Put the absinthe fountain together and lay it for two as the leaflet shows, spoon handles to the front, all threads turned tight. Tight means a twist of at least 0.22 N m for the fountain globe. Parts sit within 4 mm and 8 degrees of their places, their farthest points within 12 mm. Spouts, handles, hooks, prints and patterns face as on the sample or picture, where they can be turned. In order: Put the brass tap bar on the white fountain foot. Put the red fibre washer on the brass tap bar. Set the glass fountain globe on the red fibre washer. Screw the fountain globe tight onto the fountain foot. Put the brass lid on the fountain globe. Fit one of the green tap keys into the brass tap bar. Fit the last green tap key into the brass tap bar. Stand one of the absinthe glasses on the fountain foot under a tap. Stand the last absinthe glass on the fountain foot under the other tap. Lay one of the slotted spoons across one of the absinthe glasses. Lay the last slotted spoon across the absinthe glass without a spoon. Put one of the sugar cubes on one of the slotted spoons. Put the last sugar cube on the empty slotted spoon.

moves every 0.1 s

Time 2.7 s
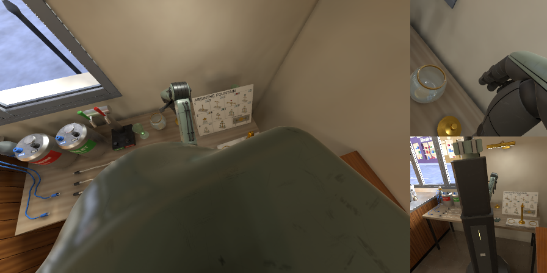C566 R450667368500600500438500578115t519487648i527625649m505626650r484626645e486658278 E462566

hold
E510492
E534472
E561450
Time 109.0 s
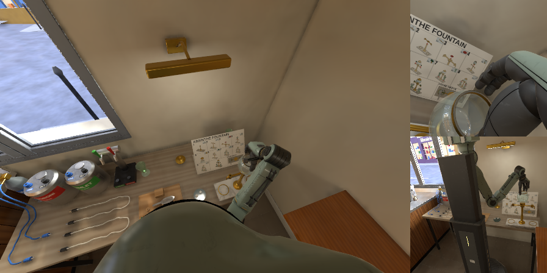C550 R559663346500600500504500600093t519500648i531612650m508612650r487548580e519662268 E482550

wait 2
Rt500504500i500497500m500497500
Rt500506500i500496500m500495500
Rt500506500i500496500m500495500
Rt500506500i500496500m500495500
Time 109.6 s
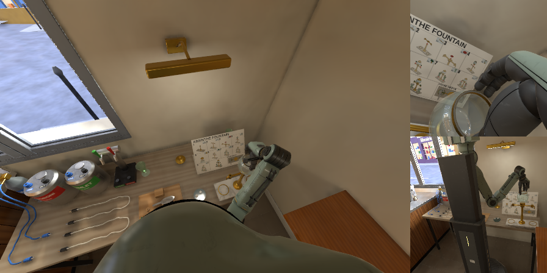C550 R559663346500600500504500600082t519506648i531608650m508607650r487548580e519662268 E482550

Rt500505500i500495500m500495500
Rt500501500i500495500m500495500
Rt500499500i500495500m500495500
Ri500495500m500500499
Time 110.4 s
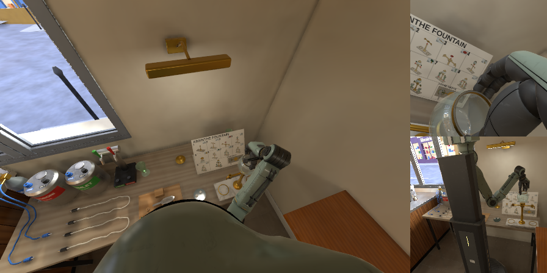C550 R559663346500600500504500600073t519510649i531602650m508602650r487548577e519662268 E482550

Rt501520499r500500496
Rt501520498i499489499m500489498r500500497
Rr500500497
Rr500501497
hold
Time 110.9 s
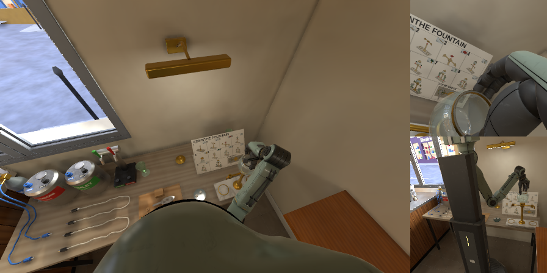C550 R559663346500600500504500600072t519510648i531600650m508601650r487549573e519662268 E482550

R500499500500502500500i499491500r500501497
R500499500500505500500
R500500500501509500500t502521499r500501497
R500500500501514500500
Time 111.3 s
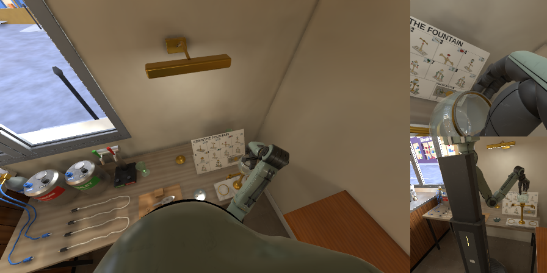C550 R559663346500600500511500599072t517510648i531600650m509601650r487550569e518663267 E482550

R500499500500517500500
R501500500500518500500t509521499r500502499
R500500500500519500500
R499499500500519500500t514521499
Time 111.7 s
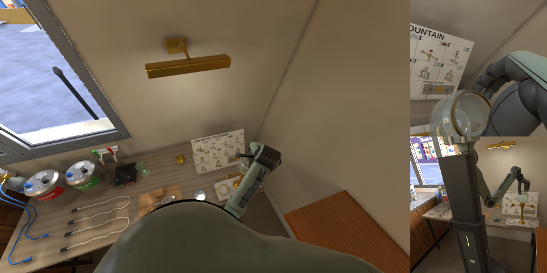C550 R559663346500600500535500594071t510510648i532600650m509601650r487552567e514664266 E482550

R499499500500520500500t517521499i497491499
R499500500499520500500
R501500499499520499500
R502500498500521499500m498487498
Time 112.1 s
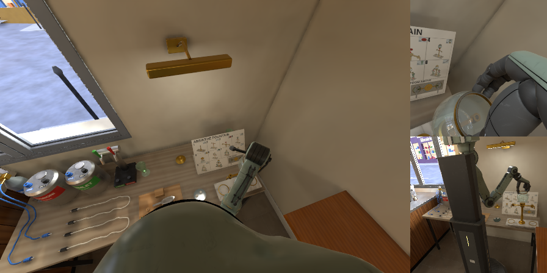C550 R559663346500600500558500581071t517510648i532599650m510603650r487552567e512664266 E482550

R503500498500521500500
R503500497500521500500
R502500498499521500500
R503500498499520500500t504520499i498497500
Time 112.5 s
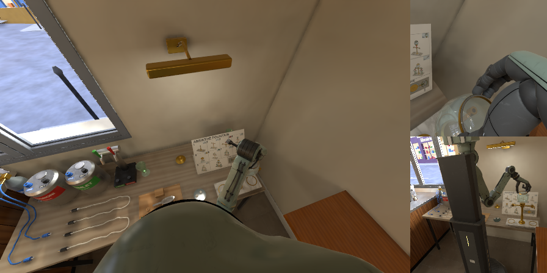C550 R559662346500600501578500562063t526515649i530593649m509601649r487552567e510664268 E482550

R503501498499517500500t500520498i499495500m498484498
R503501497499513500500t498519498i500495500m498483498
R502501497499508500500
hold
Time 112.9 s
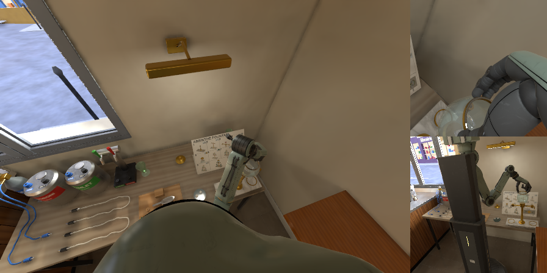C550 R559662346500600500588500548060t522516649i530590650m509600650r487552567e508663270 E482550

hold
R502502497500504500500
R502502497500507500500
R502502497499511500500t501520497
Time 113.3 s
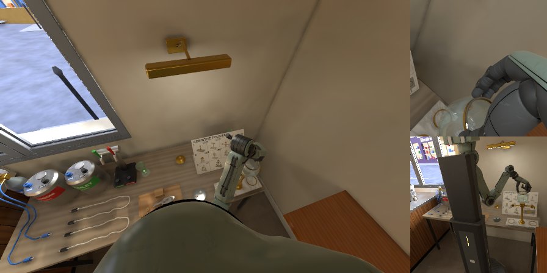C550 R559662346501600501589499545060t521516649i530590650m509600650r487552567e508663270 E482550

R502502498499513501500
R500502498499513501500t497512498i500498499
R500502497499512501500
R499503496499510501500
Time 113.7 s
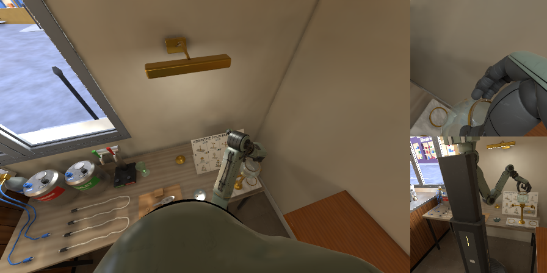C550 R560662346501600501596499528050t522523648i530586649m509598650r487552567e508662273 E482550

R499503496499507501500
R499503496499504501500m499486498
Rt499507499m499484497
hold
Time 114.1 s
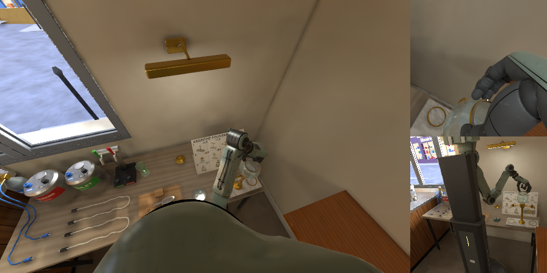C550 R560662347501600501597499523048t522525648i530586649m509598650r487552567e507662274 E482550

hold
Rt499503500m499492499
Rt500501500m499500500
Rt500499500i500501500m500501500
R498503497499501501500
Rt498498500i500502500m500499500
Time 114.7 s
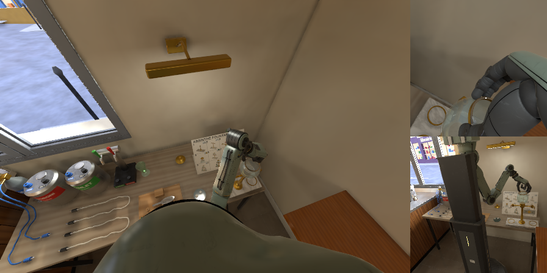C550 R560662346501600501598499522051t525525648i530587649m510602650r487552567e508662275 E482550

Rt498498500i500502500m499499500
Rt497494500i500506500m499502500r500500501
Rt495487500i500513501m498506500r500498505
Rt494483500i500518501m497509500r500499506
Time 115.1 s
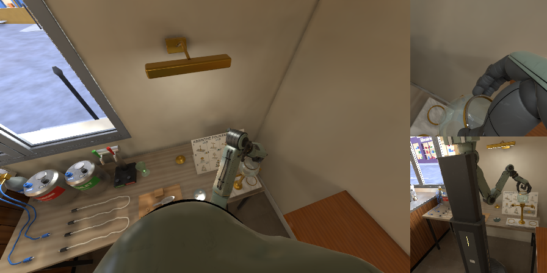C550 R559663346500600501598499522067t523516648i531597649m510606650r487551569e507662274 E482550

Rt494481499i500519500m497512499r500499506
Rt496484499i500516499m499510499r500499506
Rt500494500i500505500m501505500r500498505
Rt502501501i500498501m501500501r500498504
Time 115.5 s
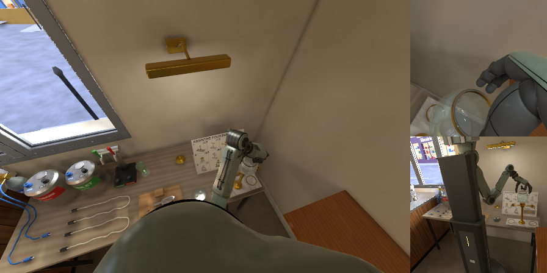C550 R559663346500600500598500522103t517496648i531617649m508618649r487549577e507662275 E482550

Rt502504501i500495501m501498501
Rm500497500
Rm500497500
Rm500497500
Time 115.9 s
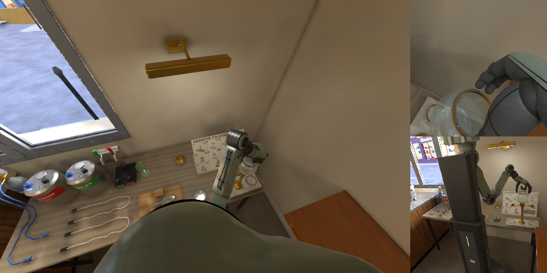C550 R559663346500600500598500522096t519499649i531613650m508615650r487548579e508662275 E482550

Rm500497500
hold
hold
R500492499t500503500i500498500m500498500
R500484500t500507500i500494500m500494500
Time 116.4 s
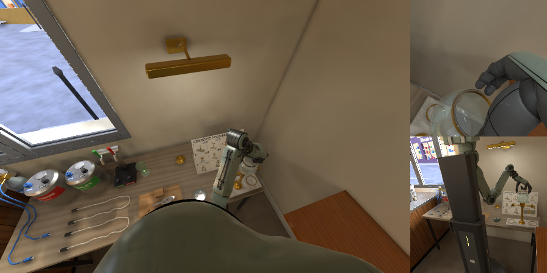C550 R559661346500600500598500522093t519500649i531612650m508612650r487548579e508662275 E482550

R498478502501498498500t500510500i500491500m500491500
R495477505502495495500t500511500i500490500m500490500
R491487510505492492500t500511500i500490500m500490500
R488499514507491489500t500510500i500490500m500490500
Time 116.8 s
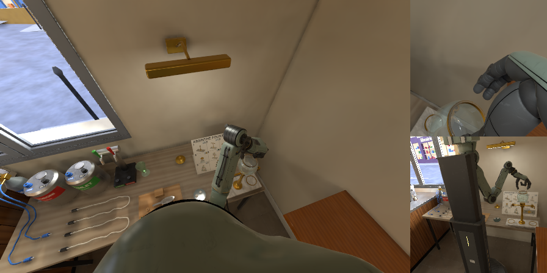C550 R558653349507600505596492528068t520513649i531600650m508600650r487548579e507661277 E482550

R485507514508491488500t500510500i500489500m500489500
R484512515510490487500t500509500i500489500m500489500
R483515515510490487500t500508500i500495500m500495500
R482517515510491488500t500502500i500496500m500495500
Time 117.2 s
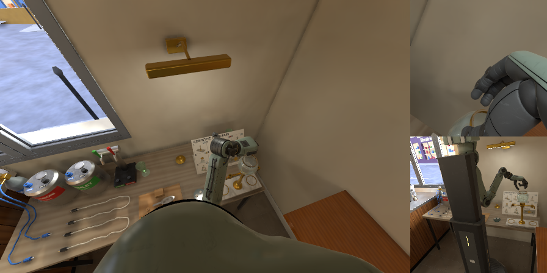C550 R552657356524595520587470539044t520525649i531587650m508588650r487548579e500666263 E482550

R480518516511491489500t500503500
R478519516512490489500t500502499i500497499m500497499
R474520515511489490500t500509498i500494499m500495498r500501497
R470519514511488491500t500501500i501500500m501500500r500500501
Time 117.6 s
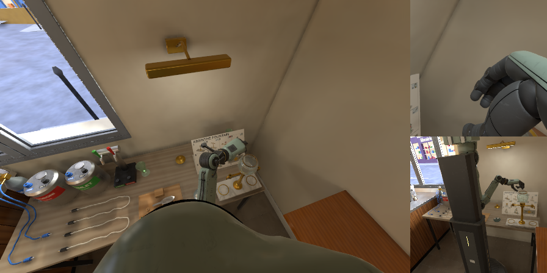C550 R542665364535585538574449544035t520529648i531583649m508583649r487548579e496668247 E482550

R462518513510487493500i500502501m500502501r500500501
R456517511508486495500
R452514509505486498500i500501500
R451513506501487501500
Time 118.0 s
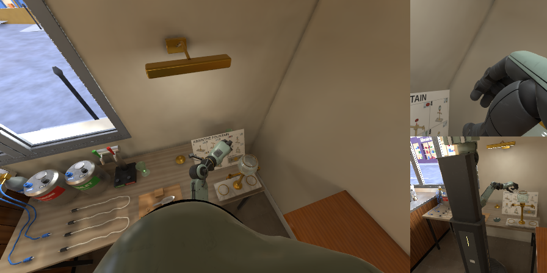C550 R523671369533577555560438551037t520528649i531585650m508585650r487548580e496668236 E482550

R452514505498489503500
R452517505495489504500
R454520506493490504500
R456524507492490504500
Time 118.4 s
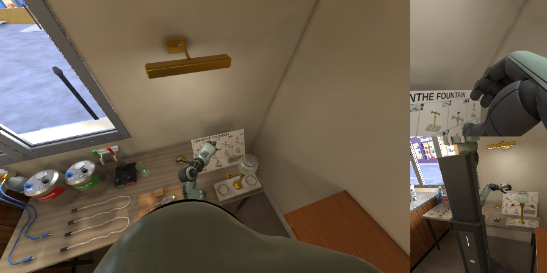C550 R502679371521581554553444564038t520528649i531585650m508585650r487548580e497668237 E482550

R458528508490490505500
R459530508489490505500
R460531509489490504500
R462533509488490504500
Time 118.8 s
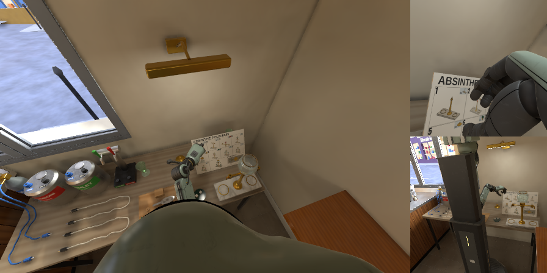C550 R483692374509590543545457579038t520528649i531585650m508585650r487548580e495668243 E482550

R463533510486489503500
R465534511486488502500
R466535513487487501500
R469535516489485500500
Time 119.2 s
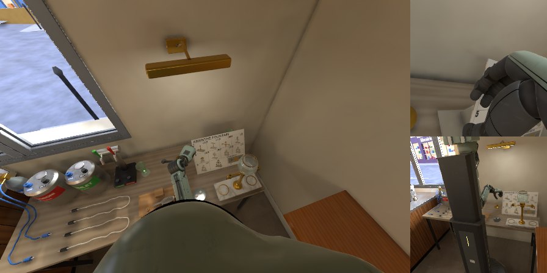C550 R467708378501597525531476592038t520528649i531585650m508585650r487548580e491667254 E482550

R473535520492484499500
R476535523496484498500
R479533524499484498500
R482531525501485498500
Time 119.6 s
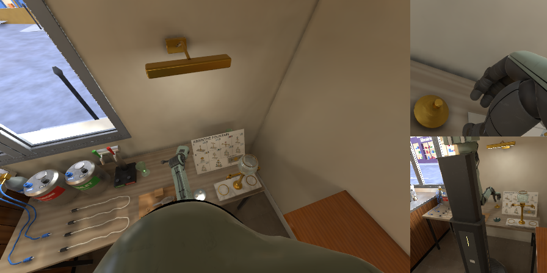C550 R455724387499598517507483598038t520528649i531585650m508585650r487548580e487665266 E482550

R484528524502487499500
R485524522502489499500
R487520518502493500500
R489516514502495501500
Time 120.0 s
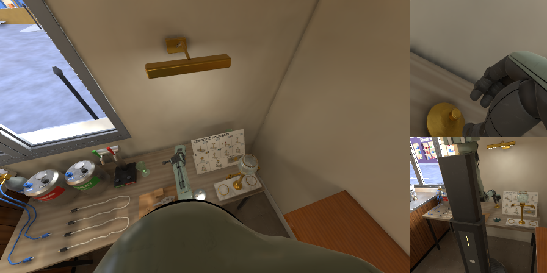C550 R448735397498598519490481598038t520528649i531585650m508585650r487548580e483661278 E482550

R492511510
R495506507501498500500
R497502503
hold
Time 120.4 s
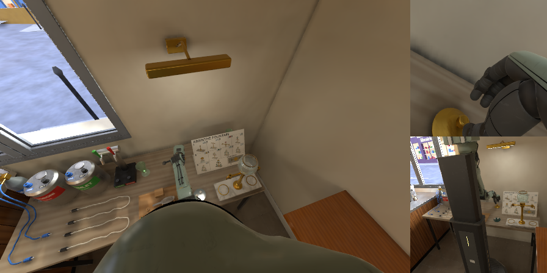C550 R445738400498598520487480597038t520528649i531585650m508585650r487548580e482659283 E482550

hold
hold
R500505501t500501500i500498500m500498500
R500510502t500503500
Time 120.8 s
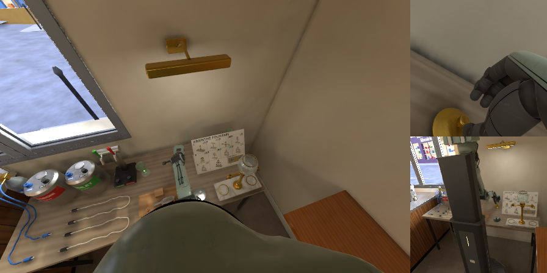C550 R445740400497598521487479597036t520529649i531584650m508584650r487548580e481659284 E482550

R500514503t500508499i499496499m500496499r500500498
R500517502t500501500i500499500m500499500r500500501
R499516502t500498500r500500501
R500514501r500500501
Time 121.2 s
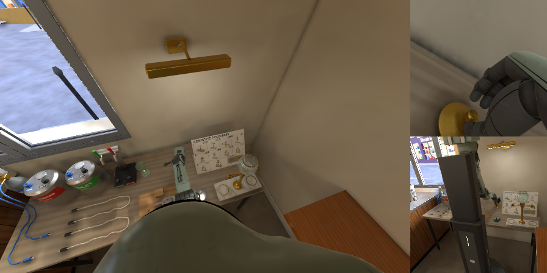C550 R445746401497598520487479597033t519531648i531582650m508582650r487548580e480656288 E482550

R500510501
R500508500
hold
hold
